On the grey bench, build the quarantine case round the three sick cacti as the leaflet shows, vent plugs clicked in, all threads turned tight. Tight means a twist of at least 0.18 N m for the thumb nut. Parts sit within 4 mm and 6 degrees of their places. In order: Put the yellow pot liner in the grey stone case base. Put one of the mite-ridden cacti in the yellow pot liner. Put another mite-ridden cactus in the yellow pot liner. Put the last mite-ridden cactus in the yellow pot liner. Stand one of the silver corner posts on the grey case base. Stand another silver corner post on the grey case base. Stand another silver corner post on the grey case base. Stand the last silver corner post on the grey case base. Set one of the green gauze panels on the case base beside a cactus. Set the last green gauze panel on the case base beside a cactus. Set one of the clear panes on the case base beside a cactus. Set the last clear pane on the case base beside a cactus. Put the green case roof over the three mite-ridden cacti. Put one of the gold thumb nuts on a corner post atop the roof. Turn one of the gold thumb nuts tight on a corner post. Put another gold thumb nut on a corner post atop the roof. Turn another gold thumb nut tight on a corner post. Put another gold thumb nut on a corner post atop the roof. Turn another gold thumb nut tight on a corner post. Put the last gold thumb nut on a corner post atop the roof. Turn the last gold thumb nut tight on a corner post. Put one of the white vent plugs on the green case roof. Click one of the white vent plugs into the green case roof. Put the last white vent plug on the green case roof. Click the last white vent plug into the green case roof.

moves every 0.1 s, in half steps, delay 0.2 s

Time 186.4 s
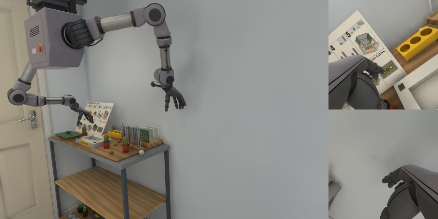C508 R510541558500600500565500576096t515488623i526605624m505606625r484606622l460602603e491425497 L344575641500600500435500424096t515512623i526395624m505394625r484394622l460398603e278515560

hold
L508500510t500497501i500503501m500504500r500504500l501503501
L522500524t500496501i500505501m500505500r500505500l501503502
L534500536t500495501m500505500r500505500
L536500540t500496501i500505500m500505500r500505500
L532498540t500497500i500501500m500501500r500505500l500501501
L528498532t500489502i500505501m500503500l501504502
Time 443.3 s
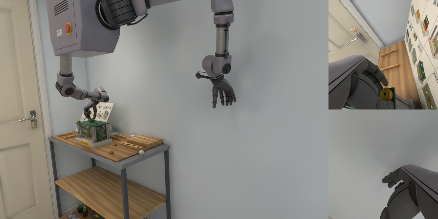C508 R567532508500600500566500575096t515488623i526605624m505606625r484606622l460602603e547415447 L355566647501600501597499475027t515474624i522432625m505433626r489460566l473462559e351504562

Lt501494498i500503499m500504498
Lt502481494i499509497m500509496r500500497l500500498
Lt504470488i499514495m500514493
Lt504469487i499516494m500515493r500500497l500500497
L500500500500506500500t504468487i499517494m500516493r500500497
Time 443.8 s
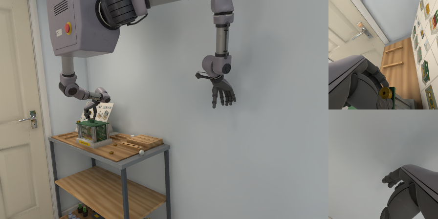C508 R567532507500600500566500575096t515488623i526605624m505606625r484606622l460602603e547415447 L355567647500600500598500481020t515471624i522436625m505436625r489460565l473462558e355504564

L500498502500542500500r500500497l500500498
L500498502500582500500t504470488l500500498
L498498500500604500500t504471488i499516495m500515493r500500497l500500498
L500498500500608498500t504472489i499514495m500514494l500500498
L500498500500606498500t503474490m500512495r500499497l500499498
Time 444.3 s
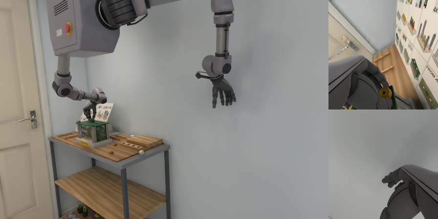C508 R567532507500600500566500575096t515488623i526605624m505606625r484606622l460602603e547415447 L355567647500600500583500445018t515470624i522437625m505437625r489460560l473462555e347504559

L500498500500606498500t502475491i499513496l500499498
L500498500500608498500t501476491m500511495r500499498l500499498
L500498500500604498500i499512496r500499499
L500498500500590498500t501477492r500499499l500499499
L500498500500572498500t501478492r500499499
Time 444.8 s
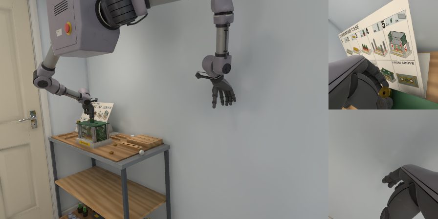C508 R567532507500600500566500575096t515488623i526605624m505606625r484606622l460602603e547415447 L355567646500600499501499400018t515470624i522436625m505437625r488459557l473461552e323490553

L500498500500568498500r500499499l500499499
L498498500500562500500
L498498500500558500500
L500500500498556500500t501477492
L500500500498556500500
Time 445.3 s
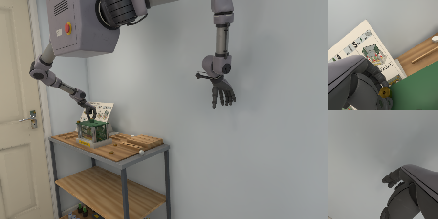C508 R567532507500600500566500575096t515488623i526605624m505606625r484606622l460602603e547415447 L355567646500600500441500420018t515470624i522436625m505437625r488457555l472460551e316478561

L500498500498566500500
L500498498500574500500t501476491i499513496
L500498500500582498500t500484495i499509497m500507497
L498500500498586500500t500496499i500502499m500502499
L500500500498586500500t499501500i500501500m500499500
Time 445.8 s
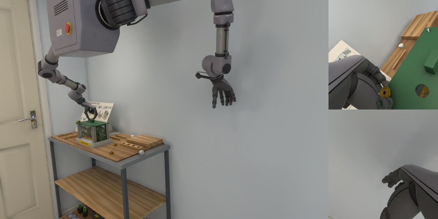C508 R567532507500600500566500575096t515488623i526605624m505606625r484606622l460602603e547415447 L355567646499600501406500466018t516470624i522436625m505438625r488457555l472460551e321476571

L502500496i500501500
L502502494496502500500t499501500i500501500m500498500
L496502496498462502500t500500499i500499500m500498500
L500500498500438502500t501503500i500496500m500496500
L500500496500426502500t500505500i501494499m500493500r500502504l500501503
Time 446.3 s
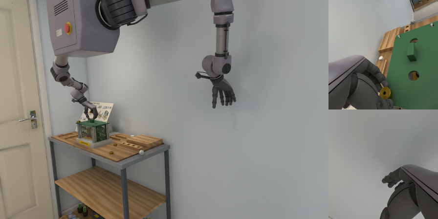C508 R567532507500600500566500575096t515488623i526605624m505606625r484606622l460602603e547415447 L355567646500600500400500503023t515473624i522434626m505436625r488457555l472460551e336482580

L500502498500424500500t500502500i500497499m500497500r500501505l500501504
L502502500500436498500t499503500i500497500m500496500r500501505l501502505
L502500498502452498500r500501505l500501505
L504500500502472498500r500501505l500501504
L502500500r500501504l500500503
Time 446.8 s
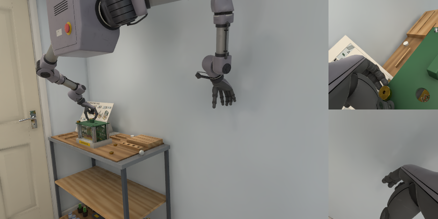C508 R567532507500600500566500575096t515488623i526605624m505606625r484606622l460602603e547415447 L355567646499600499416499446032t515477624i523429625m505430625r488459560l473462555e320475569

Lr500500503
Ll500500501
Lt500499500i500501500m500501500r500500501
L500500498t500498500
L502500498t501491499i500505499m500504499r500500498l500500499
Lt500499500i500502500m500502500r500501500l500500501
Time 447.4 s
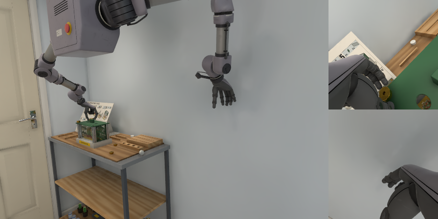C508 R567532507500600500566500575096t515488623i526605624m505606625r484606622l460602603e547415447 L355567646500600500420500440034t515477624i523429625m505429625r489460566l473462559e318474568

Lt500497500i500505500m500504500
Lt499503501i499506501m500507501r500500501l500500501
Li500504500m500504500
Li500505500m500504500
Lt501493499i500504499m500503499l500500499
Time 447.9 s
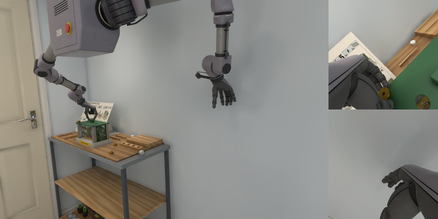C508 R567532507500600500566500575096t515488623i526605624m505606625r484606622l460602603e547415447 L355567646500600500420500440025t515474624i522435626m505435625r489460566l473462560e317474567

Lt502481495i499509497m500508497r500500498l500500498
Lt503470489i499514495m500513494r500500497l500500497
Lt503469488i499516494m500515493
L498500500500502500500t503469488i499517494m500517493r500500497l500500498
L498500500500520500500r500500497l500500498
L498498500500540502500l500500498
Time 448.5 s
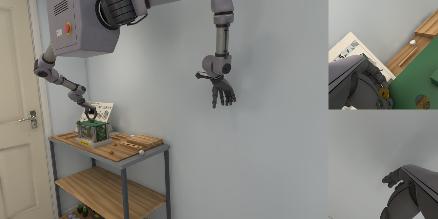C508 R567532507500600500566500575096t515488623i526605624m505606625r484606622l460602603e547415447 L355567646500600500420500440018t515470624i522438625m505436625r489460563l473462557e317474567

L498498500500550500500r500500497l500500498
L498500500500554500500t501474490i499514495m500514494l500500498
L498500500500554500500t499475491r500499497l500499498
L498498500498554500500t497476491m500513494l500499498
L498500500498554500500r500499498l500499498
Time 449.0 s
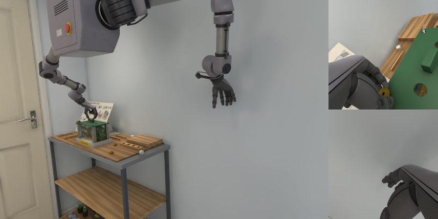C508 R567532507500600500566500575096t515488623i526605624m505606625r484606622l460602603e547415447 L355567646500600500405500469017t519470624i522438625m505438625r489460559l473462554e323477572

L498500500500554500500t495477491i499514495r500499498
L500498500500536500500
L500500500t494477491r500498499l500499499
hold
Lt493476491r500499500l500499499
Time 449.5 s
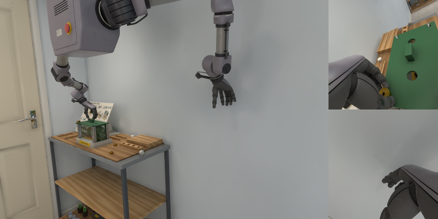C508 R567532507500600500566500575096t515488623i526605624m505606625r484606622l460602603e547415447 L355567646501600500401501512017t520470624i522439625m505438625r488458556l473461552e337482581

hold
hold
Lt492476491
hold
hold
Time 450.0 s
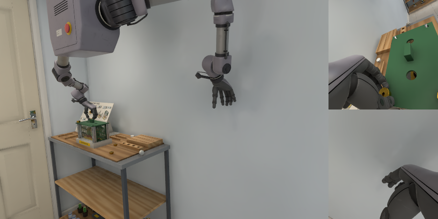C508 R567532507500600500566500575096t515488623i526605624m505606625r484606622l460602603e547415447 L355567646500600500401500513017t519470624i522439625m505437625r488457556l472460551e338482581

Lt496486496i500507498m500508497
Lt500499500i500501500m500501500
Lt501500500i500499500m500499500
Lt500500499i500499500
Lt499500500m500499500
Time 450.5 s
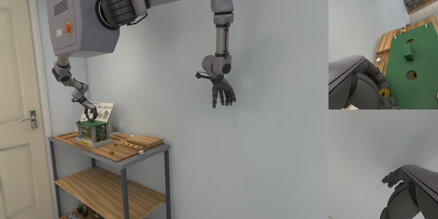C508 R567532507500600500566500575096t515488623i526605624m505606625r484606622l460602603e547415447 L355567646500600500401500513019t519471624i522438625m505437625r488457556l472460551e338482581

Lt499501500i500499500m500499500
Lt499504500i500496500m500496500
Lt497507500i501491500m500492500r500502504l500501504
Lt496506500i501491500r500503506l501502505
Lt497503500i500495500m500497500r500502507l501502507
Lt498500500i500499500r500501506
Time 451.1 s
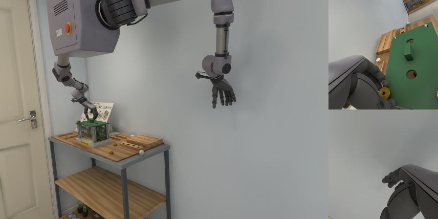C508 R567532507500600500566500575096t515488623i526605624m505606625r484606622l460602603e547415447 L355567646500600500401500513031t518477624i522431625m505430625r488458558l472461552e338482581

Li500501500r500500504l500500504
L500492500t499500500m500499500r500500503l500500502
L500480500m500499500
L498470500
L498470500i500499500
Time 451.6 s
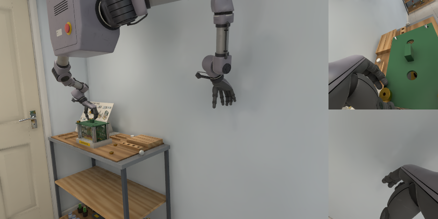C508 R567532507500600500566500575096t515488623i526605624m505606625r484606622l460602603e547415447 L355566646500600500401500513035t515478624i523428625m505428625r489460565l473462559e338482581

L500478500
L500488500
hold
hold
hold
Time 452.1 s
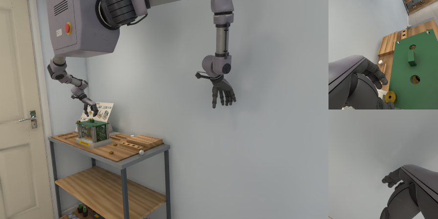C508 R567532507500600500566500575096t515488623i526605624m505606625r484606622l460602603e547415447 L355560646500600500401500513036t515478624i523427625m505428625r489459566l473462559e332478580

R500496500 L500496500
R500484500e500484500 L500484500e502484500
R500466500e500466502 L500468500e504468502
R500454500e500456500 L500456500e502456500
R500454500e500456500 L500454498e500456500
R500462500e500460504 L500460500e504460500
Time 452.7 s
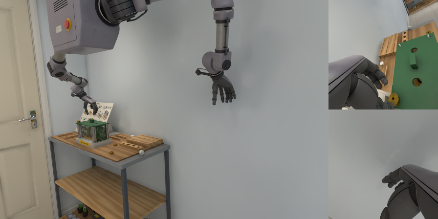C508 R567527508500600500566500575096t515488623i526605624m505606625r484606622l460602603e547411447 L355556646500600500401500513036t515478624i523427625m505428625r489459566l473462559e332475580

R500478500e500476504 L500478500e506478502
hold
hold
hold
hold
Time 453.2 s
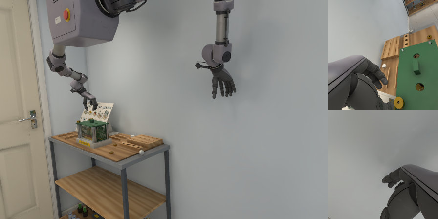C508 R567520507500600500566500575096t515488623i526605624m505606625r484606622l460602603e547403447 L355549646500600500401500513036t515478624i523427625m505428625r489459566l473462559e332467580

hold
L520500482500488502500t500502500i500499500m500499500
L544500462500474502500
L560506440500462500500
L568510436500456498500
L570512434500452498500
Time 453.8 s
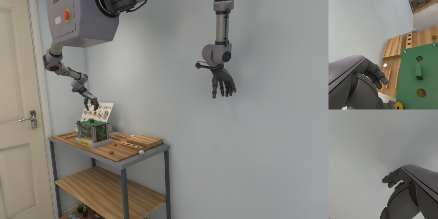C508 R567520507500600500566500575096t515488623i526605624m505606625r484606622l460602603e547403447 L359549642499600500400499505038t515479624i523427625m505427626r489459566l473462559e325464575

L570512436500452498500
L572512434500452498500
L572512436502454498500
L574514434502454498500
L574514434502452498500
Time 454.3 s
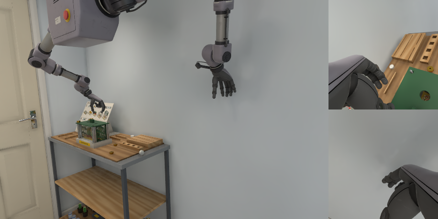C508 R567520508500600500566500575096t515488623i526605624m505606625r484606622l460602603e547403447 L377552625499600499407498464038t515480624i523426625m505427626r489459566l473462559e314462562

L576520432502446500500
L572530434502444500500
L566546442502442500500
L558566448500440500500
L546582456500442502500
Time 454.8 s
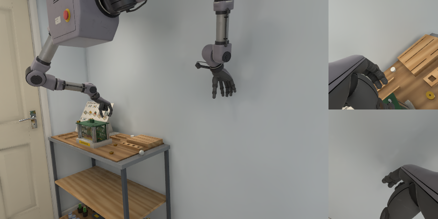C508 R567520507500600500566500575096t515488623i526605624m505606625r484606622l460602603e547403447 L396557608500600500433500426038t515480624i523426625m505427626r489459566l473462559e329490529

L534592468500446502500
L526598476500448502500
L520598482502450500500
L516586484502456500500
L514572486502464500500
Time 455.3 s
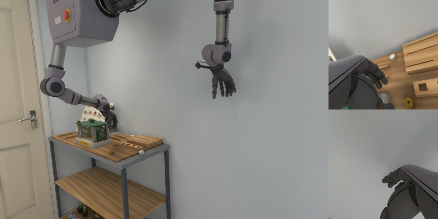C508 R567520507500600500566500575096t515488623i526605624m505606625r484606622l460602603e547403447 L408579597500600499480499402038t515480624i523426625m505427626r489459566l473462559e361503509

L510548492502476500500
L504522498500488500500
L500506500
hold
hold
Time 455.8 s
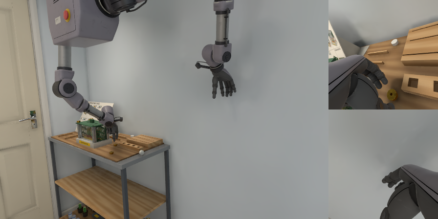C508 R567520507500600500566500575096t515488623i526605624m505606625r484606622l460602603e547403447 L411595594500600500507500400038t515480624i523426625m505427626r489459566l473462559e373505513

hold
L498516510
L496532516
L498534516
L498532510
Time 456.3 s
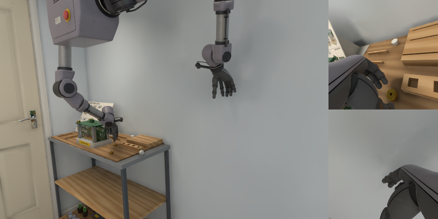C508 R567520507500600500566500575096t515488623i526605624m505606625r484606622l460602603e547403447 L411596595500600500508500400038t515480624i523426625m505427626r489459566l473462559e373505514

L500530506
L500526502
L500514500
hold
L500500500
